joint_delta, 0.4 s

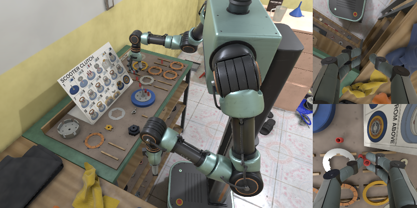R joints 13 31 77 37 -87 13, 501 -431 86, 10 11 -99, 94 -33 6, 3, tips 0 -10 144, 12 10 146, -12 9 146. L joints -21 21 136 22 -112 -64, 287 276 159, 0 -1 -100, -17 98 -1, 17, tips 0 18 146, 12 -16 147, -12 -16 147. Torso joints 891. Base. Camera 227 693 940, 8 -70 -71, -99 -11 -1

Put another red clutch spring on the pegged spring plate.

R374507714521445520497t500505498i500496498m500497499 L501500499500500500500t500501500i500500500m500500500 B500500500
